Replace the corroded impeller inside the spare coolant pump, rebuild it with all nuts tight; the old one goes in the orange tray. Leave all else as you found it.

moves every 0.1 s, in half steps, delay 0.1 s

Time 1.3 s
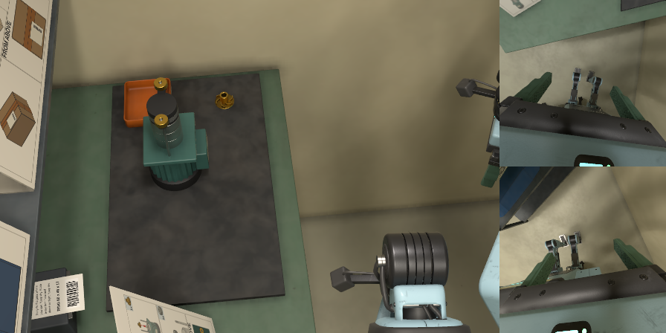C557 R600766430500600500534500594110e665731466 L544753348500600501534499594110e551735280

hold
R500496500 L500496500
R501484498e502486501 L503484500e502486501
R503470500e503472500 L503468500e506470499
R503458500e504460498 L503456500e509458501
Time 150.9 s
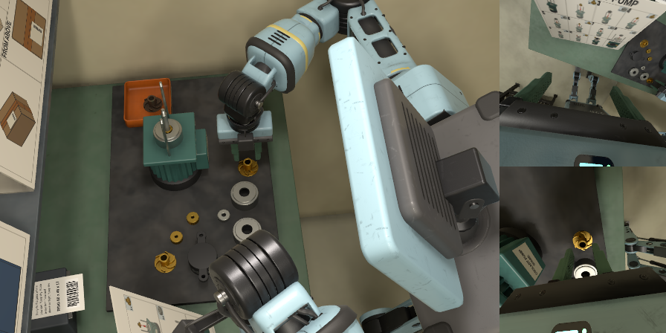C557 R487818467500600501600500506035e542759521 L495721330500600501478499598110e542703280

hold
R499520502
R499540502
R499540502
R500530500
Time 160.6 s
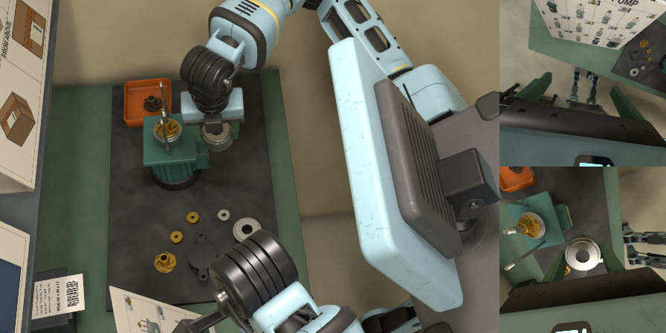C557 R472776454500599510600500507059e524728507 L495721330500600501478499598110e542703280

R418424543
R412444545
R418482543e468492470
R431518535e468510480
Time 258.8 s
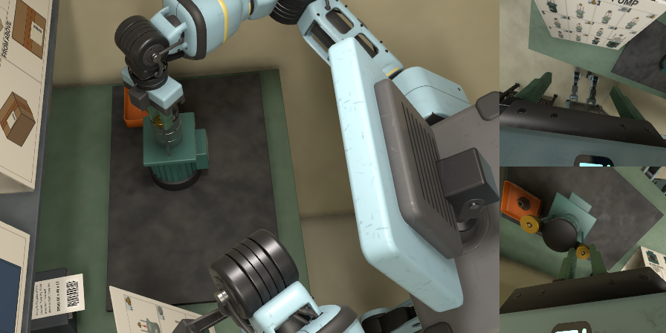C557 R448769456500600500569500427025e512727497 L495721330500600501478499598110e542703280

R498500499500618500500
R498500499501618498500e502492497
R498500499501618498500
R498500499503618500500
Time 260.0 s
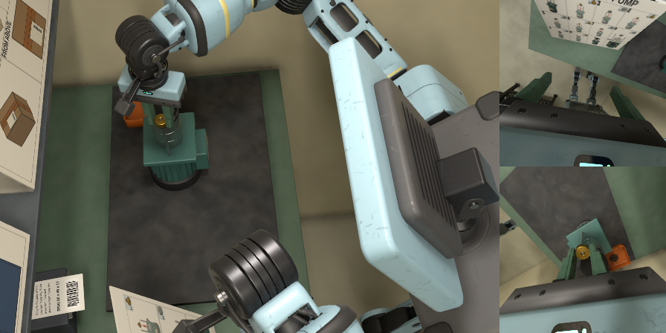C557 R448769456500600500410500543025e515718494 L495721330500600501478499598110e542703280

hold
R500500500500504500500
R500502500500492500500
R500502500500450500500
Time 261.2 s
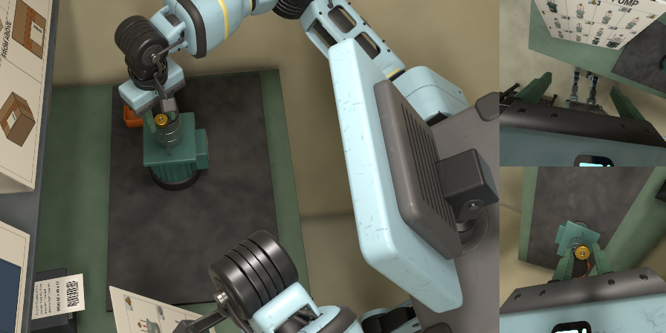C557 R448769456500600500433500426036e513723496 L495721330500600501478499598110e542704280

R500500500499382502500
R499500502499382502500
R499500502500380500500e496512502
R500500500500384500500
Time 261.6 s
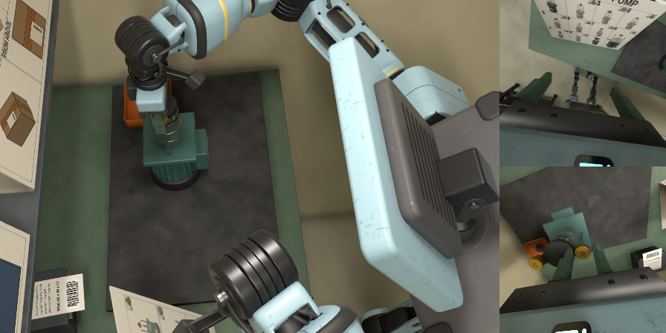C557 R448769456500600500525500403036e512726496 L495721330500600501478499598110e542703280

R500502500500382500500
R500500500500382500500e496512502
R500500500498382499500
R500500500498382499500
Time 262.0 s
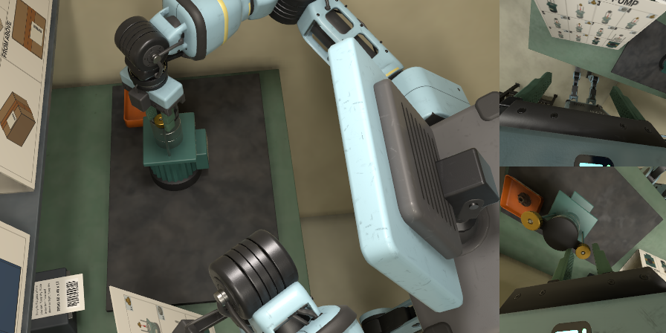C557 R448770456500600501591500458036e511728497 L495721330500600501478499598110e542703280

R500498500500382500500
R500500500500382500500e496512502
R500500500500382500500
R500502500498382499500
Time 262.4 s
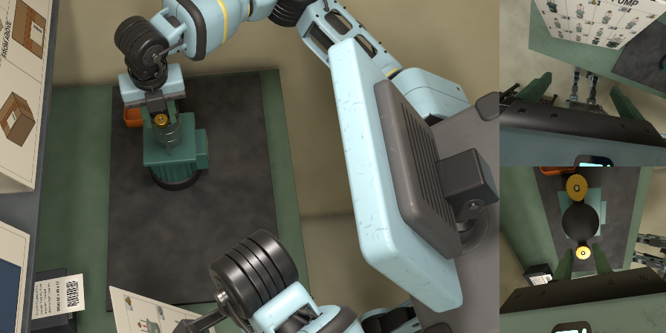C557 R448769456500600500594500534036e511729497 L495721330500600501478499598110e542703280

R501500498498390499480
R500500500500430500500
Re499506502
hold
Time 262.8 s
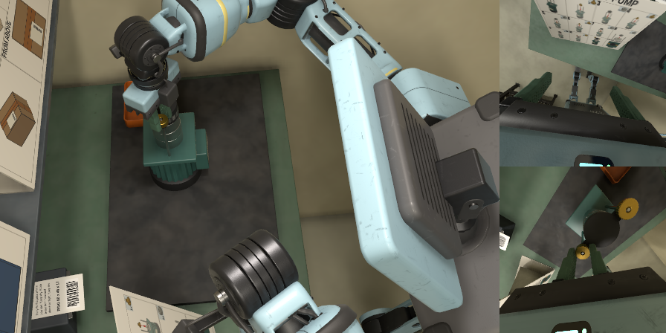C557 R448769456500600500547500588025e511730497 L495721330500600501478499598110e542703280

R500500500500508500500
R500500500500550500500
R500500500500594500500
R500500500500612500500e501494498
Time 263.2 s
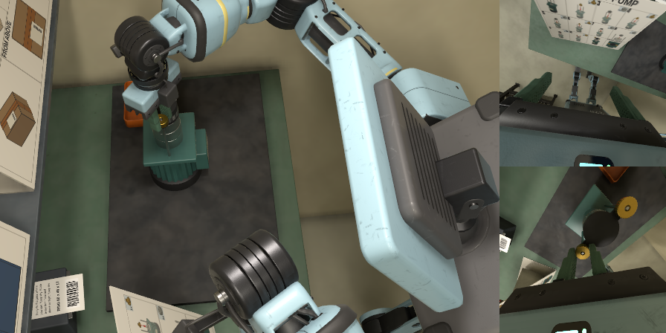C557 R448769456500600500559500581025e510730497 L495721330500600501478499598110e542703280

R500500500500616500500
R500500500500618500500e500498500
R500500500502618501500
R500500500503618500500
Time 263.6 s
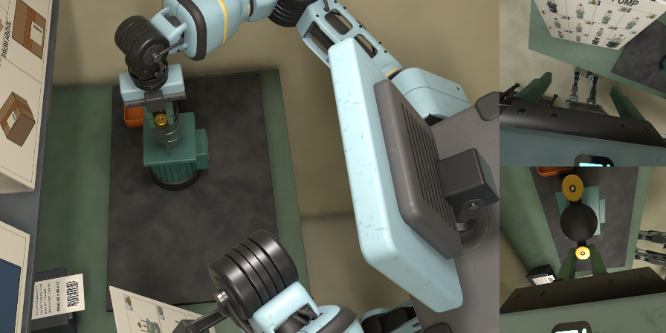C557 R448769456500600500600500507025e511729497 L495721330500600501478499598110e542703280

R498500499501618498500
R498500499500618500500e501494498
R500500500500620500500
R500500500500620500500
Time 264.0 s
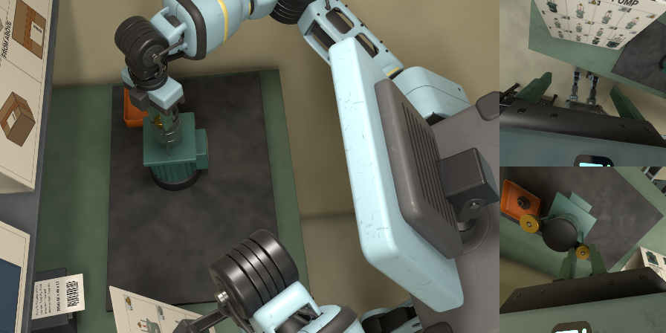C557 R448769456500600500560500420025e512726497 L495721330500600501478499598110e542703280

R498500499500618500500e502492497
R498500499501620498500
R498500499501620498500
R498500499503616500500e502490497
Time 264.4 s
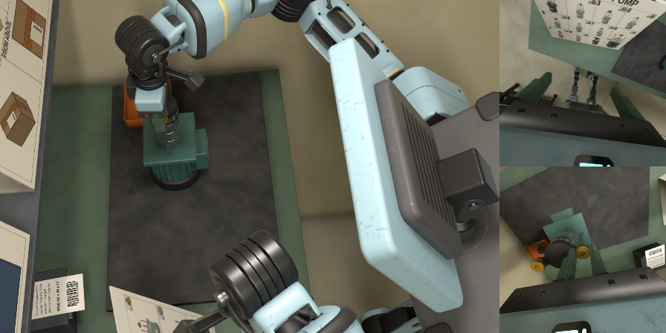C557 R448769456500600500487500401025e512725496 L495721330500600501478499598110e542704280

R500500500503618500500
R500500500503618500500
R498500499501620498500
R498500499501620498500e502490494
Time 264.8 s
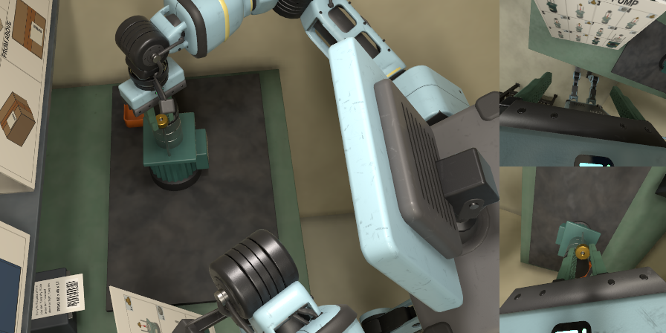C557 R448769456500600500416500447025e513722496 L495721330500600501478499598110e542703280

R498500499501622498500
R500500500500620500500
R500500500502612501500e505486496
R500500500501570498500
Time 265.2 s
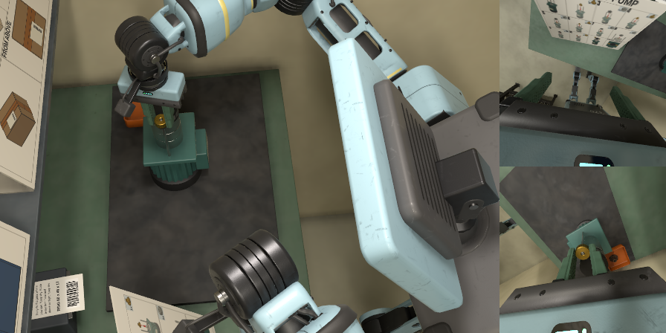C557 R448770456500600500405500532025e514719494 L495721330500600501478499598110e542703280

R500500500500528500500
R500500500500508500500
hold
R500500500500502500514
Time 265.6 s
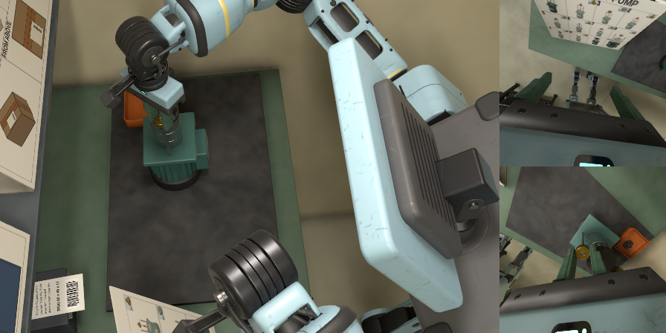C557 R448770456500600500419500559025e514718494 L495721330500600501478499598110e542703280

R500500500500502500511
hold
hold
R500496500
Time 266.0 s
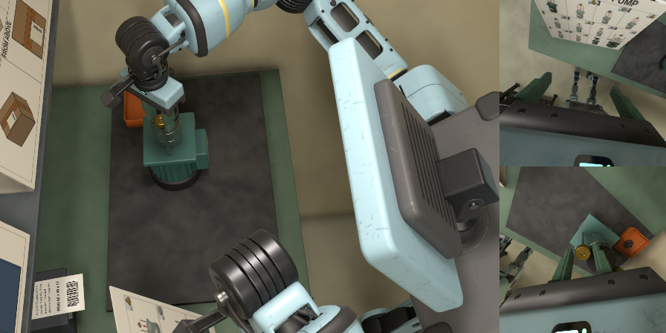C557 R448770456500600500420500560036e514718494 L495721330500600501478499598110e542703280

R500478500500498500500
R502458501500490500500
R514440500500464500500
R530432502500438500500
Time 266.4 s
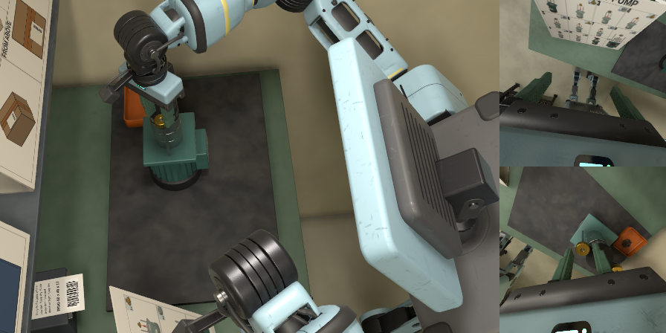C557 R448763456500600500416500554036e516715493 L495721330500600501478499598110e542703280

R558450504500422500500e530506531
R580478508500420500500
R586494507500422500500
R583498505500426497500
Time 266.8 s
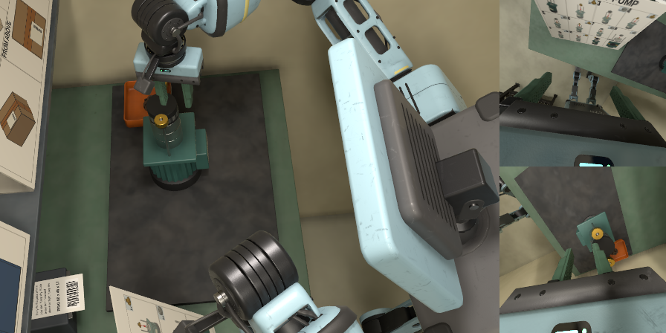C557 R462755457499600500400499500036e524718502 L495721330500600501478499598110e542703280

R568500504500442497500
R549500503500458500500
R526500501500476500500
hold
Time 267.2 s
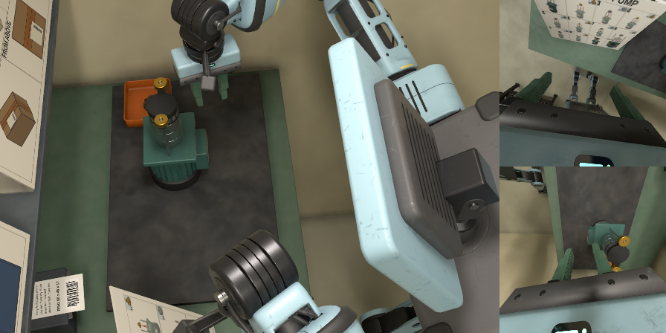C557 R475754458499600500408499461036e529723508 L495721330500600501478499598110e542703280

hold
hold
hold
hold
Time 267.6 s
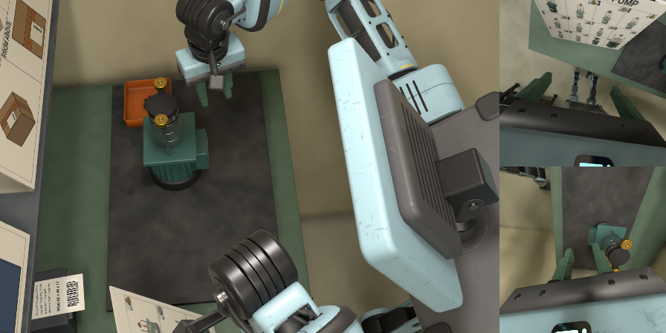C557 R475754458500600500408500460036e529723507 L495721330500600501478499598110e542703280

hold
hold
hold
hold
